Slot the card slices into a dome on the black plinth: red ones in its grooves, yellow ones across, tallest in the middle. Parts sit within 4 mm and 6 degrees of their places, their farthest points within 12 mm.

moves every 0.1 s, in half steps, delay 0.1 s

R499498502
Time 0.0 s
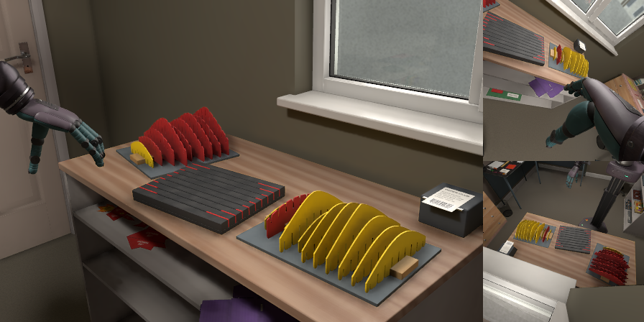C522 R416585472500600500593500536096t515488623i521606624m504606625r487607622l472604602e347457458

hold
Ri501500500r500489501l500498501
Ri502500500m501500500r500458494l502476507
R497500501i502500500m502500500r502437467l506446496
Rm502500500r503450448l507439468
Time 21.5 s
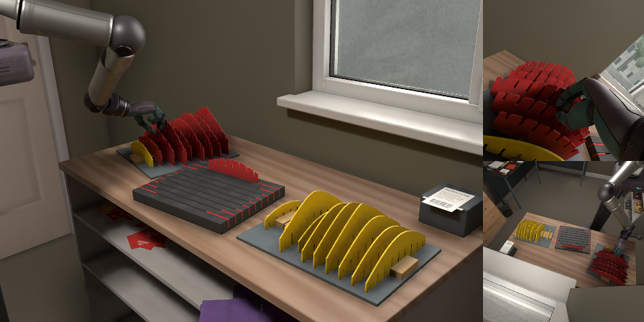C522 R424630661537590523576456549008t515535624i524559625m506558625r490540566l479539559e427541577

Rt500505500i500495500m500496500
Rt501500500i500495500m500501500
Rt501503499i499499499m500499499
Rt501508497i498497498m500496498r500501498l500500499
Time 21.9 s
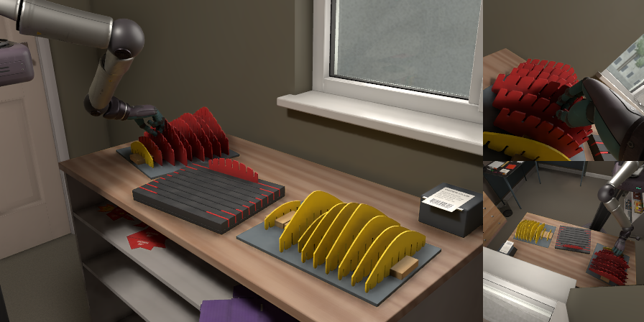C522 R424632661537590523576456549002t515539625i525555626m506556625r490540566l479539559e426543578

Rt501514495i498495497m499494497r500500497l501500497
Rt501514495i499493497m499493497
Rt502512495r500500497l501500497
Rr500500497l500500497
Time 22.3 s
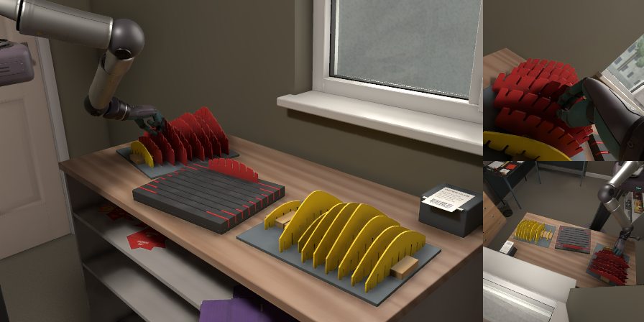C522 R424633661537590523576456549000t515541624i524555625m506555625r491540563l479539557e426543578

hold
R500498497t501512496i498494498r499500497l500500498
Rl500501498
Rr500501497
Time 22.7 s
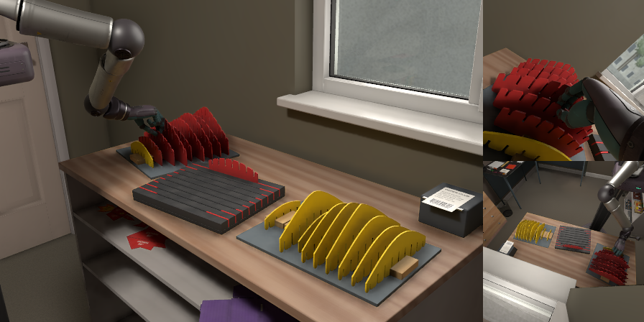C522 R424633661537590523576456549000t515541624i524555625m506555625r490540560l479539554e426543578

hold
Rr500501498l500501499
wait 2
R501484499r500501499l500501499
R501470499
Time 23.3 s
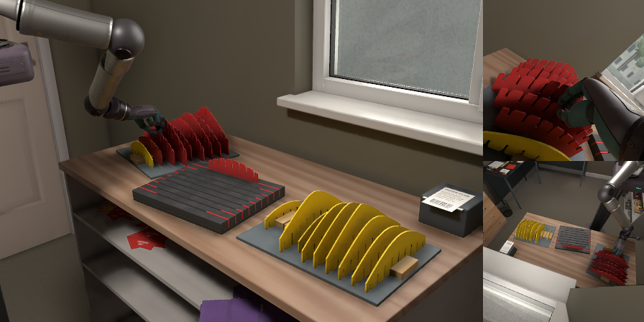C522 R424633661537590523576456549000t515541624i523555625m506555625r490541557l478541552e426543578

R501454499501500501500
R501448499497500506500r499502499
R503438500491500514500e517450481
R504430502484500524500
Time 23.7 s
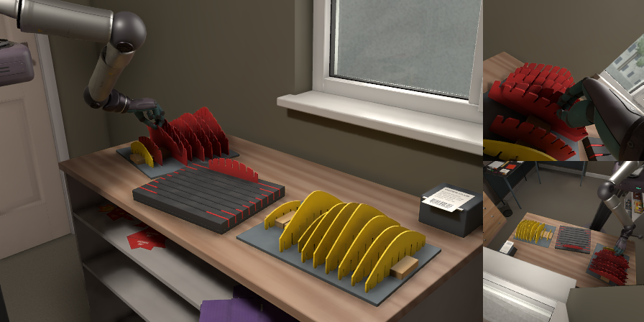C522 R425626661535591523577458549000t515541624i523554625m506554624r490543556l478542551e428538577

R504422502481500532500
R504422502479500533500
R501428501484498526500
R503436497490498518500e508442482
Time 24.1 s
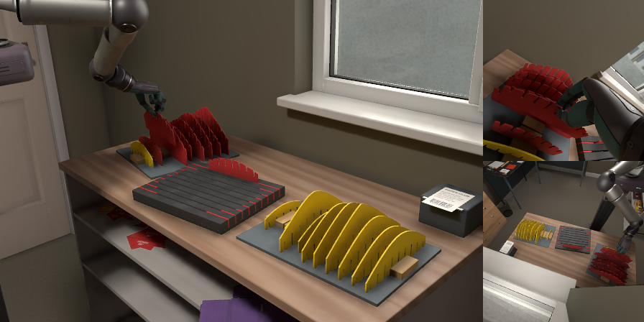C522 R425614661519597512582477552000t515541624i523554625m506554624r490543556l478542551e431526573

R512434483494498511500e509444466
R528428465497496506500e509436445
R553432439499492501500e508434412
R573444417500490500500e504430386
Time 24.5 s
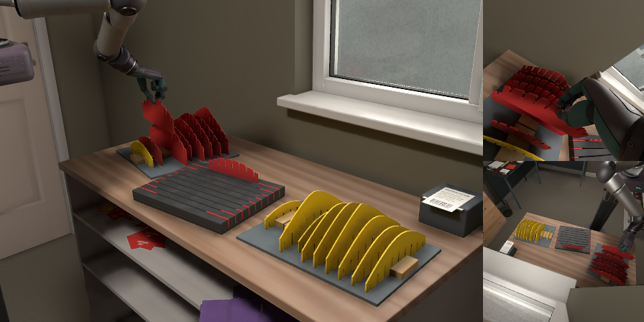C522 R428602658513599509582485554000t515541624i523554625m506554624r490543556l478542551e433515568

R586464399500488500500e496442371
R591480392500486500500t500512496m500495498e488448371
R592494391500486500500e481460378
R593502392500486500500e476466388
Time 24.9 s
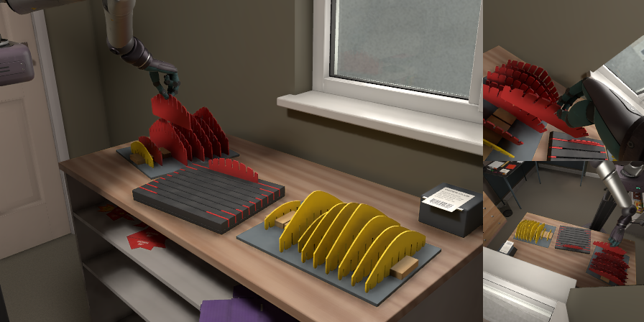C522 R442597642512599510578485560000t514541624i523554625m506554624r490543556l478542551e433504548

R593508392500486500500e472472395
R593512392500486500500
R591516392500486500500
R592520394500486500500
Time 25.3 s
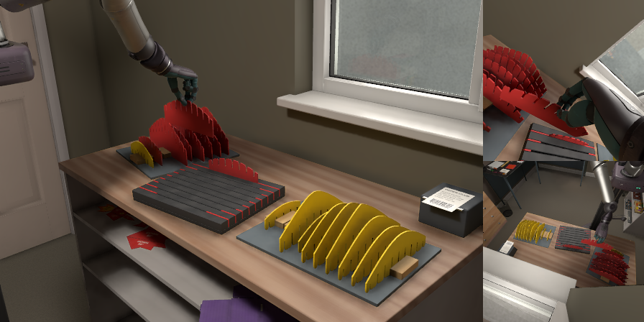C522 R458598625511599511573485567000t514541624i523554625m506555625r490543556l478542551e428499529

R590526395500488500500
R589534396500488500500
R586544399501488499500
R580556405501488499500
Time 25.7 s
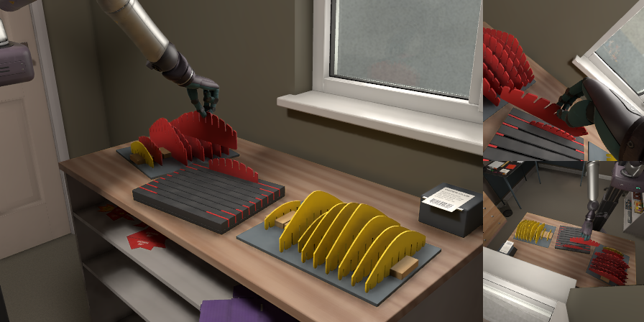C522 R473603607510599511568485572000t514541624i523554625m506555625r490543556l478542551e424497520

R567574417500490500500
R554586435499492499500
R532580461
R515562481
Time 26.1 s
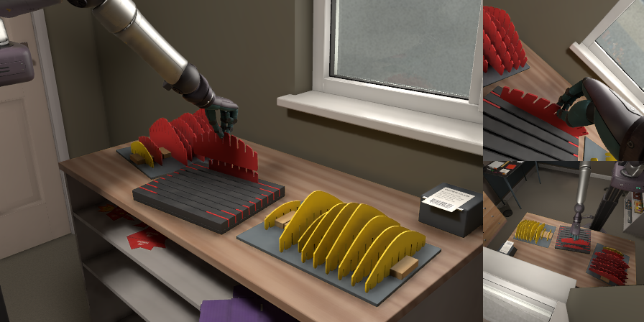C522 R485616594510599512563484576000t514541624i523554625m506555625r490543556l478542551e424506516

R502534493500498500500
hold
hold
hold
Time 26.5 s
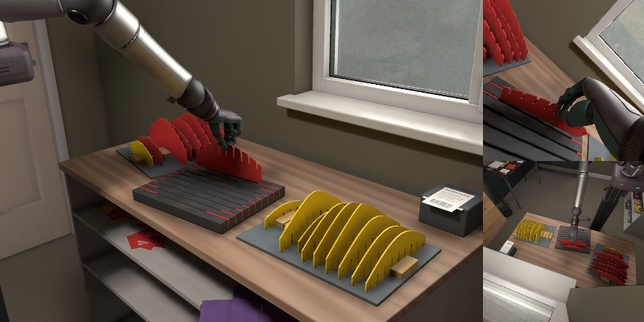C522 R486622592510599512563485576000t514541624i523554625m506555625r490543556l478542551e424514515

hold
hold
hold
R496498501
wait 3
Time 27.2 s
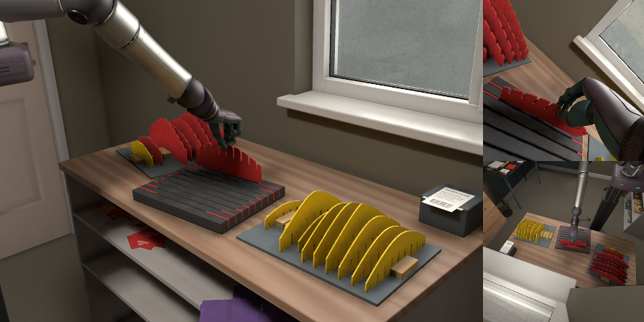C522 R486622592510599512563485576000t514541624i523554625m506555625r490543556l478542551e424514515

R496502501499502499500
R496506501499504499500
R496512501497506500500
R497514500
hold
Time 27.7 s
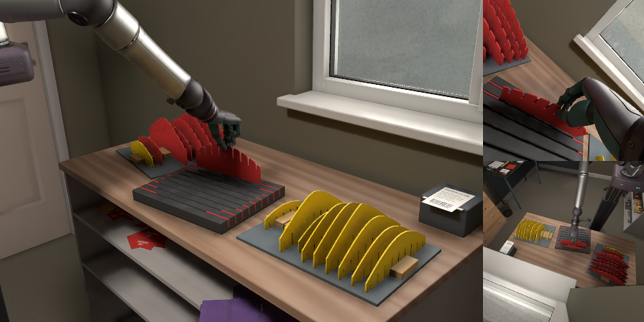C522 R486623592510599511564485575000t514541624i523554625m506555625r490543556l478542551e424515515

R497504500
hold
hold
R497500500
R496504498
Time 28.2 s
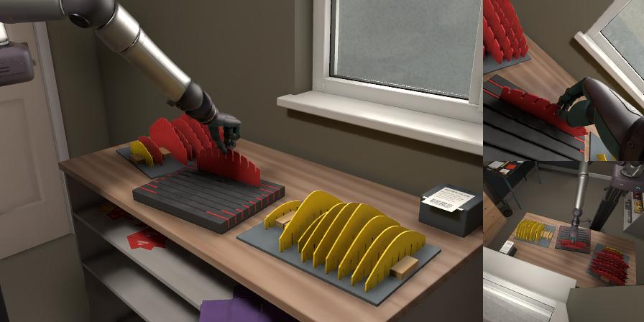C522 R486625592510599510565486575000t514541624i523554625m506555625r490543556l478542551e424516516

R496512498
R496518498
R491518505
R487514510
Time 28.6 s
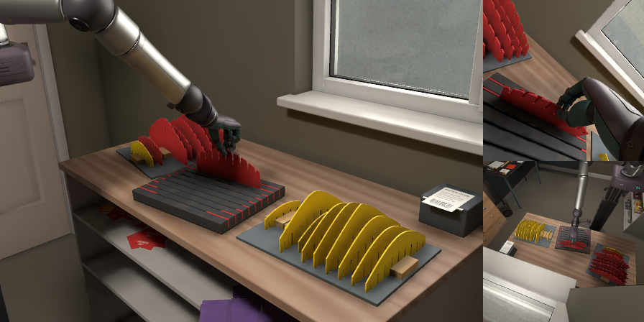C522 R486627592510599511565486575000t514541624i523554625m506555625r490543556l478542551e424518515

R487514510
R490518507
R499520499
R503522494
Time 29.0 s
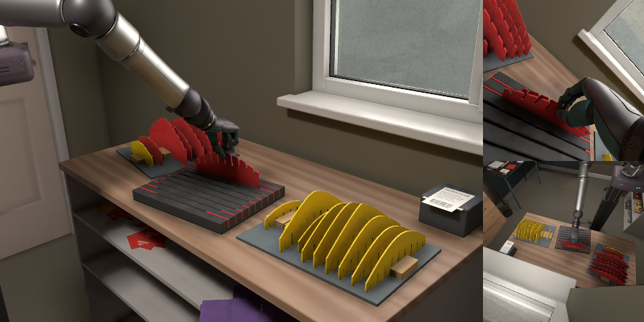C522 R485629593510599510565486575000t514541624i523554625m506555625r490543556l478542551e424520515

R503516494
hold
hold
hold
Rt500506498i500498499m500497499
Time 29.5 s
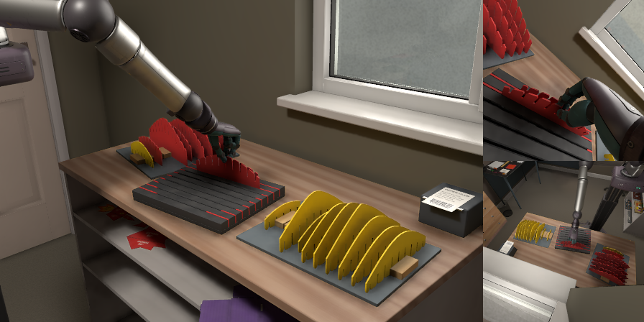C522 R485631592510599511565485575000t514541624i523554625m506555625r490543556l478542551e424523516

R499500499t500499500i500499500m500499500
Rt500498500i500502500m500502500
R499496499t500497500i500504500m500504500
R500484500
R497466503t500498500i500501500m500501500
R486442511501502499500t501497500i500501500r500498504l501498504
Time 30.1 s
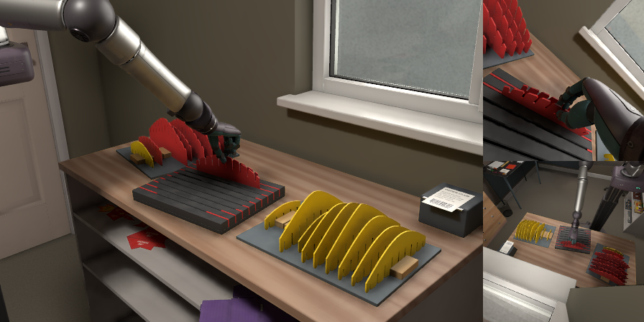C522 R485631592510599511565486575005t514538624i523558625m506558625r490543556l478542551e424522516

R471428525501504499500m500501500l500499503
R446432548501506499500m500501500r500498507l501498506
R425448572501508499500r500500504l500500503e496488490
R404468588503510497500r500500504l500500503e496526493
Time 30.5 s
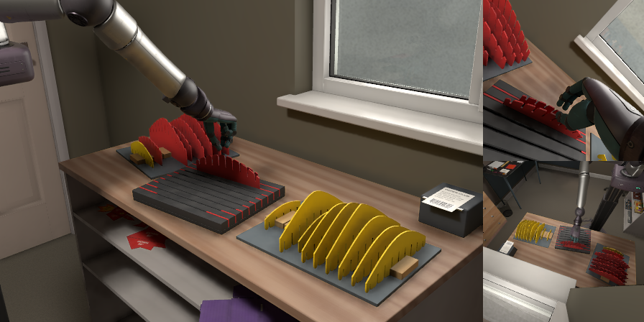C522 R482621596511599511566485574008t515535624i523559625m506559625r490541560l478540555e424514515

R399480594503512497500l500500502e499548499
R396486596503512497500r500500502e505556514
R397488598503512497500r500500502e509564527
R396490596503512497500l501500501
